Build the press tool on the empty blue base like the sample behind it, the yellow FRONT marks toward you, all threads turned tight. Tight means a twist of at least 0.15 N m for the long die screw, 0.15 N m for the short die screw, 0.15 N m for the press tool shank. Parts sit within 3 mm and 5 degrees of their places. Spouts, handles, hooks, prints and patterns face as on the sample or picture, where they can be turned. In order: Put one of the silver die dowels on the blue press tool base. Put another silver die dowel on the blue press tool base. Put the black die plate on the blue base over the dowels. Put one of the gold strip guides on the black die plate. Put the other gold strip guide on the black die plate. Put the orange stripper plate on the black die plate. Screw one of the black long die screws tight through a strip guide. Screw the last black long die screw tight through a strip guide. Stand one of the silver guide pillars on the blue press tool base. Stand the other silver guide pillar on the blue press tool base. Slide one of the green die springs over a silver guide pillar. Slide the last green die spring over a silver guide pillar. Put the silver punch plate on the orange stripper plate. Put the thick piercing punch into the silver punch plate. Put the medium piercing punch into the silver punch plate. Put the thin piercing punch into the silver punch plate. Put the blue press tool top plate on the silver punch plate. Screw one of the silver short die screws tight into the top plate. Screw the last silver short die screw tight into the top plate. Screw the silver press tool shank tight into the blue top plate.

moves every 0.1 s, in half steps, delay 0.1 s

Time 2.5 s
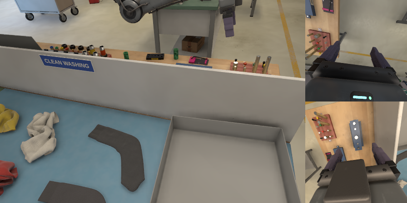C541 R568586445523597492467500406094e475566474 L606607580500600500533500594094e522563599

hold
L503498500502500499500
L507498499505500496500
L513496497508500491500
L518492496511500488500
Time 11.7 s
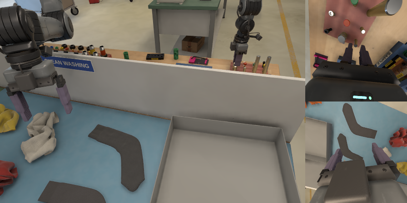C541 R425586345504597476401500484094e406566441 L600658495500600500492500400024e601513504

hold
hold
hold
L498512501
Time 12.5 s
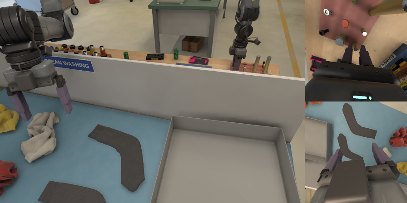C541 R425586345504597476401500484094e406566441 L600666495500600500492500400024e599519501

L500524500
L502512499499500498500
L500506500
hold
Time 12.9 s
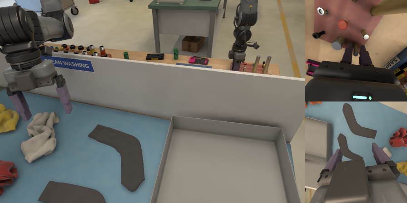C541 R425586345504597476401500484094e406566441 L600670495500600500491500400024e597525499

hold
L503498500500500500476
hold
L500500500
hold
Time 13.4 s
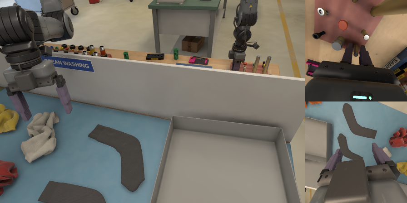C541 R425586345504597476401500484094e406566441 L600670496500600500491500400023e597525499

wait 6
L498502501
hold
hold
L498492501
L498478501
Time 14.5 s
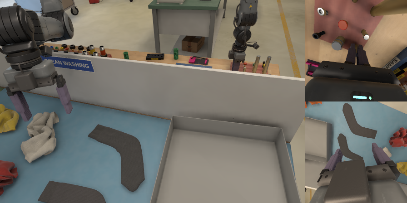C541 R425586345504597476401500484094e406566441 L600670496500600500491500400011e597525499

L500456500
L493442501
L465456507
L433478515
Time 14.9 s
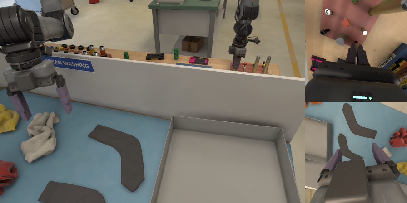C541 R425586345504597476401500484094e406566441 L599662496500600500492500400011e600516503

L411494520
L409498521
L405500522e495520491
L402502521e493526485
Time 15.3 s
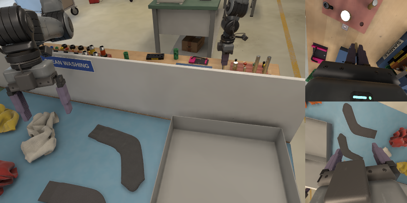C541 R425586345504597476401500484094e406566441 L582659500500600500491500400011e600515505

L408504519
L418504522
L436504515
L452506510
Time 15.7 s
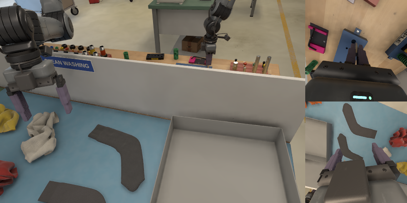C541 R425586345504597476401500484094e406566441 L562659504500600500491500400011e598522502

L469506506
L481506505
L490506500
L496504501
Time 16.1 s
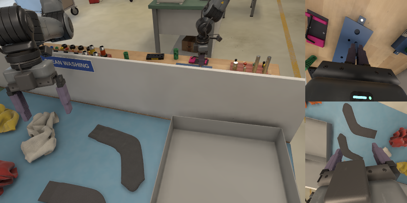C541 R425586345504597476401500484094e406566441 L554661506500600500492500400011e597526501

hold
hold
hold
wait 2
L500508500
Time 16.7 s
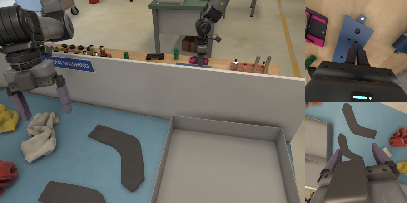C541 R425586345504597476401500484094e406566441 L553661506500600500492500400011e596527501

L499514498
L499516498
L500514500
L500510500
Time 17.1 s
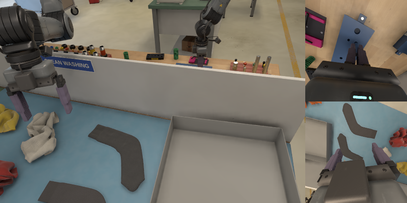C541 R425586345504597476401500484094e406566441 L553664506500600500491500400011e595529500

L500508500
hold
hold
L500510500
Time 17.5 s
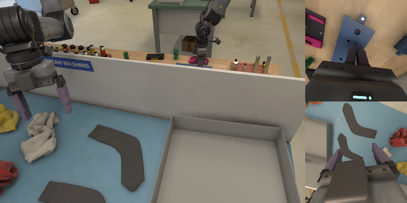C541 R425586345504597476401500484094e406566441 L553665506500600500491500400011e595530500

L500516500
L499518498
L499518498
L499518498
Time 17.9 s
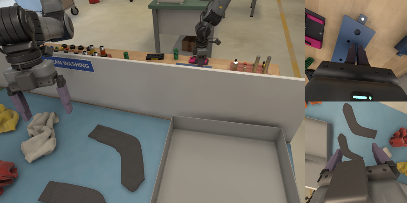C541 R425586345504597476401500484094e406566441 L553666506500600500491500400011e595530499

L499518498
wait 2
L497524500
L497530500
L497534500
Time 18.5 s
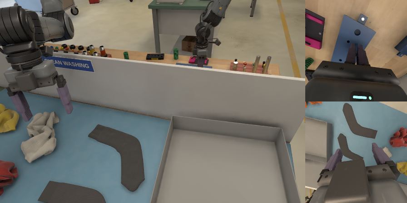C541 R425587345504597476401500484094e406566441 L553667506500600500492500400011e594531499

L497534500
L497530500
hold
L497522500
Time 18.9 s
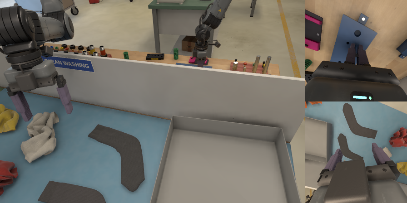C541 R425587345504597476401500484094e406566441 L553669506500600500492500400012e593533499

hold
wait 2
L499510498
L500502500500500500510
L500500500500500500509
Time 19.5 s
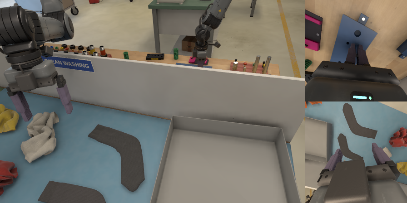C541 R425587345504597476401500484094e406566441 L553669506500600500492500400011e593533499

hold
hold
hold
hold
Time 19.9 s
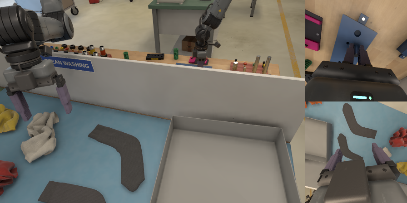C541 R425586345504597476401500484094e406566441 L553669506500600500492500400020e593533499

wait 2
L500490500
L500476500e510482500
L501454502e519462511
L506440498e524448530
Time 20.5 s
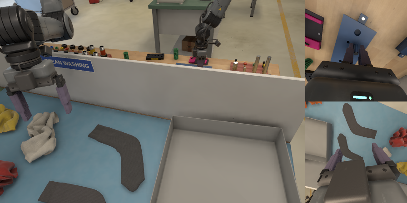C541 R425586345504597476401500484094e406566441 L553667506500600500492500400020e594531499

L538454490
L570476483500500500504
L588492476
L595498475
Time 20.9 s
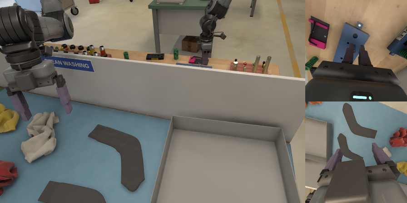C541 R425586345504597476401500484094e406566441 L561657504500600500492500400020e599520504

L597502474
L598502476
L598502476
L597502474
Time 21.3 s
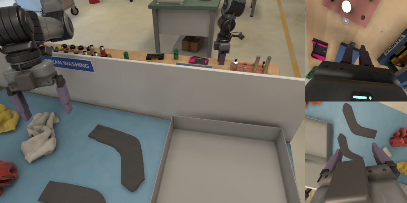C541 R425586345504597476401500484094e406566441 L583657499500600500492500400024e601514506

L591504476
L583504480
L568506482
L548506487
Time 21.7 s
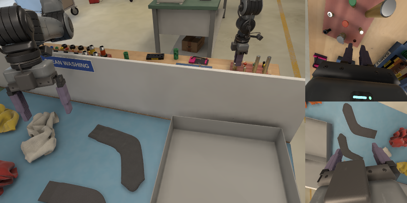C541 R425586345504597476401500484094e406566441 L603658494500600500492500400024e601513505

L529506492
L519506495
L510506497
L504504499
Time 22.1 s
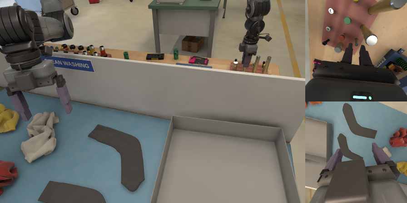C541 R425586345504597476401500484094e406566441 L611659492500600500492500400024e600515504

hold
L500502500
hold
hold
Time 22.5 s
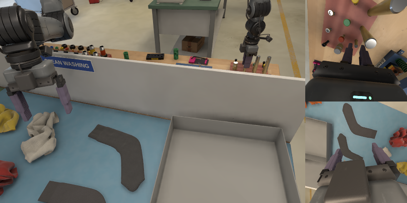C541 R425586345504597476401500484094e406566441 L611660491500600500492500400024e600516503

L500512500
L500526500
L499538498
L500542500e486542476
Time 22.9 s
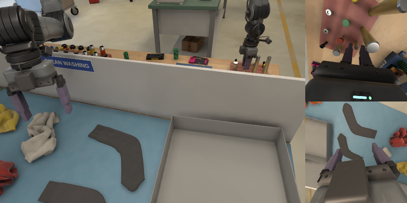C541 R425586345504597476401500484094e406566441 L611663491500600500492500400024e599518502

L500536500
L499522498
L501512502
L503506500
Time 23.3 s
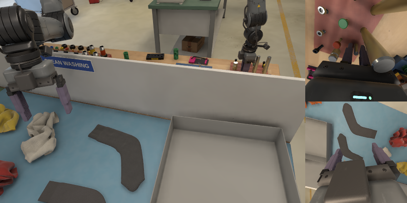C541 R425586345504597476401500484094e406566441 L611670491500600500492500400024e597526498

hold
hold
L500500500500500500476
L500500500
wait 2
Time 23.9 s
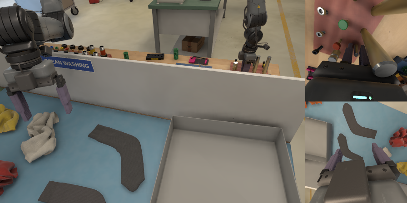C541 R425586345504597476401500484094e406566441 L611671491500600500492500400024e596527498

hold
hold
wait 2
L500488500
L500474500
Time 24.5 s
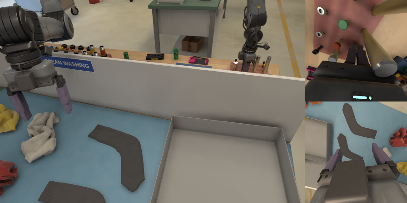C541 R425586345504597476401500484094e406566441 L611671491500600500492500400011e596527498

L500452500
L494436502
L472444512
L440466524
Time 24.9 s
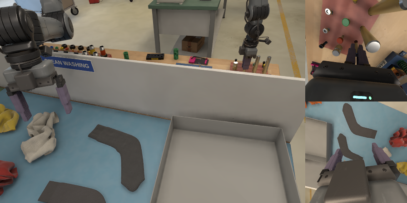C541 R425586345504597476401500484094e406566441 L611661491500600500492500400011e600517502

L415486531
L409496534
L406500536
L402502537
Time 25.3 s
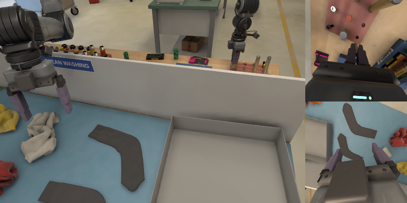C541 R425586345504597476401500484094e406566441 L595656498500600500492500400011e601511507

L400504538
L402504537
L402502537e491532489
L402502537
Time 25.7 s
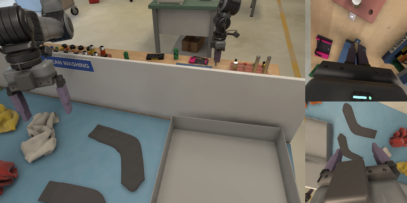C541 R425586345504597476401500484094e406566441 L573657506500600500492500400011e600515507

L400504535
L402504537
L408506535
L415510531
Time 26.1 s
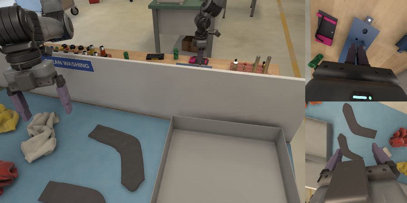C541 R425586345504597476401500484094e406566441 L551657514500600500492500400011e597525505

L431514526
L451516519
L472516510
L487514506
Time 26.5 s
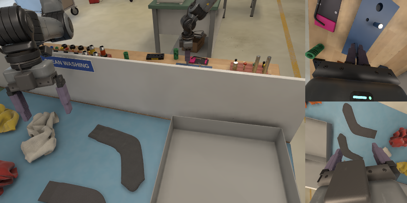C541 R425586345504597476401500484094e406566441 L536660520500600500492500400011e591536505

L494510502
L497506500
hold
hold
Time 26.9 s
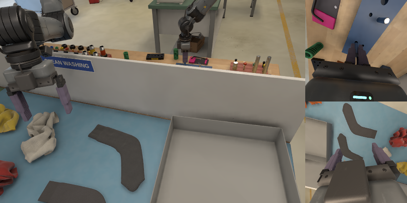C541 R425586345504597476401500484094e406566441 L534663520500600500492500400011e590539504

hold
hold
L501506502
L501510502e495508491
L500512500
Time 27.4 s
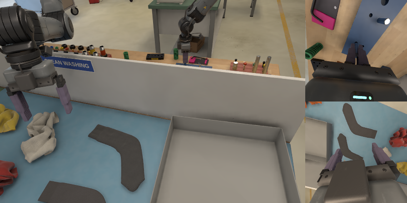C541 R425586345504597476401500484094e406566441 L534664521500600500492500400011e589539504

L500510497
L500506500
L500506500
hold
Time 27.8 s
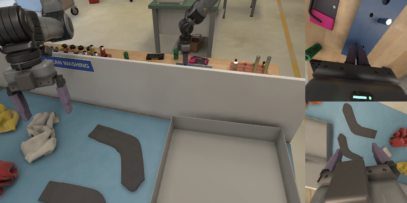C541 R425586345504597476401500484094e406566441 L534665520500600500492500400011e588541503

hold
L500508500
L500514500
L499520498
L500522497
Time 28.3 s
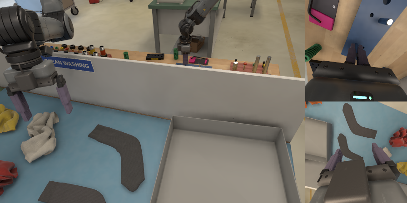C541 R425586345504597476401500484094e406566441 L534666521500600500492500400011e588541503

L500526497
L500530497
L500532497
L500530497
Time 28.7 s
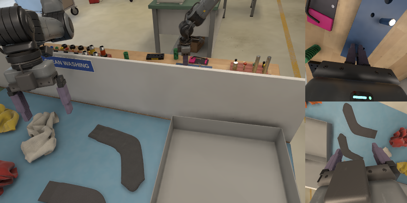C541 R425587345504597476401500484094e406566441 L534668520500600500492500400011e587543503

L500526497
L500524497
hold
hold
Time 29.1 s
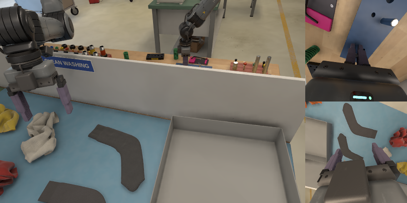C541 R425587345504597476401500484094e406566441 L534670520500600500492500400011e586544503

hold
L499510498
L500502500500500500510
L500500500500500500509
hold
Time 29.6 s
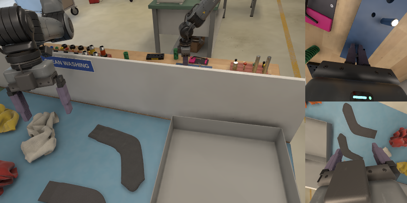C541 R425586345504597476401500484094e406566441 L534670520500600500492500400011e587544503

hold
hold
hold
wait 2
L500486500
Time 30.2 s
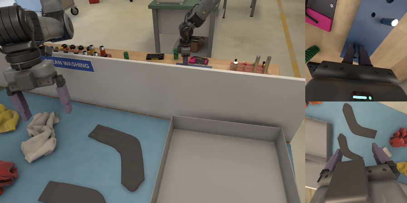C541 R425586345504597476401500484094e406566441 L534670520500600500492500400020e587543503

L500470500
L501446502
L495434507500500500540
L472458530500502500540
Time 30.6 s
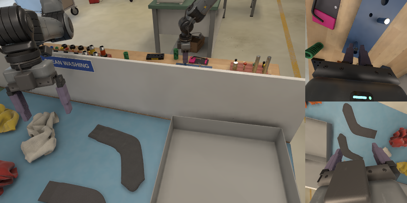C541 R425586345504597476401500484094e406566441 L534661521500600500492500400020e590539504

L445492556500502500540e474536528
L426514574500502500540e453560540
L427522578499502498540
L427526578499504498534
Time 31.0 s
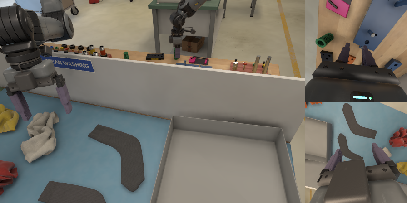C541 R425586345504597476401500484094e406566441 L522659533500600500490500400046e586544510

L427526578
L427526578500502500500
L426526577500502500500
L429526574500504500500
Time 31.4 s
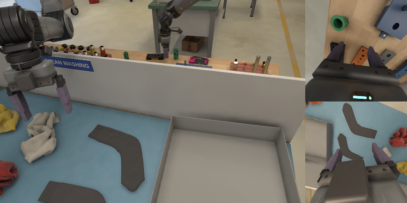C541 R425586345504597476401500484094e406566441 L506665551500600500488500401072e570558518

L433524571e422538536
L445522559500502500500
L458520544
L474514531
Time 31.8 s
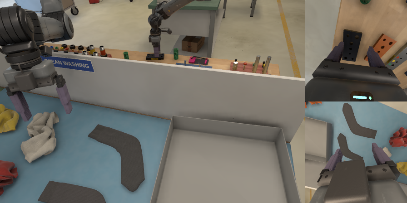C541 R425586345504597476401500484094e406566441 L492670565500600500486500401072e553566527

L484512518
L492508509
L497506502
hold
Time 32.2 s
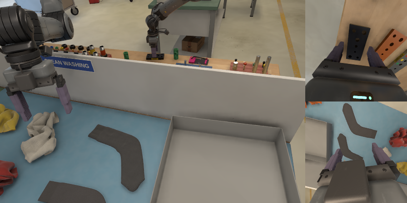C541 R425586345504597476401500484094e406566441 L489673569500600500486500401072e547568530

L500500500
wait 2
L500502500
L500506500
L500510500
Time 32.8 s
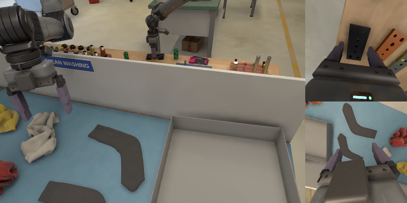C541 R425586345504597476401500484094e406566441 L489673569500600500486500401072e546568530

L500510500
L500510500
L500512500
L502512499
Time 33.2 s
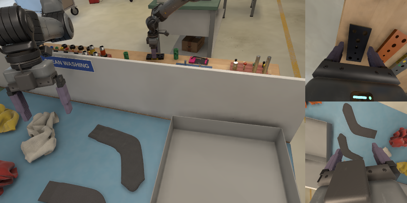C541 R425586345504597476401500484094e406566441 L488675569500600500486500401072e545568531

L500510497
L499510498
L498512501
L498508501
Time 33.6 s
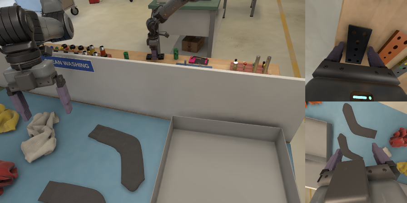C541 R425586345504597476401500484094e406566441 L489678568500600500486500401072e544568531

L500504500
hold
hold
L500500500500500500460
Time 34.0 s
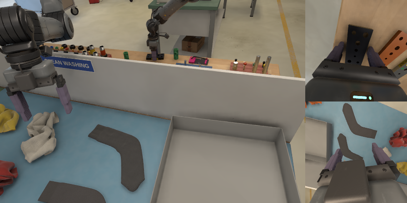C541 R425586345504597476401500484094e406566441 L489679569500600500486500401072e544568531

L500502500500500500460
L500502500500500500460
hold
hold
L500498500500500500460
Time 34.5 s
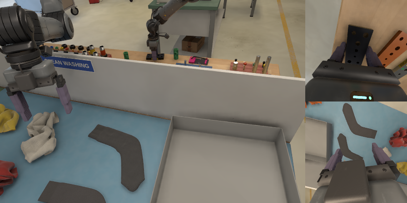C541 R425586345504597476401500484094e406566441 L489679568500600500486500401056e543568531

L500498500500500500490
L500498500500500500490
L500498500500500500490
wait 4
L500486500
L502468499500498500500
L508444497501490502500
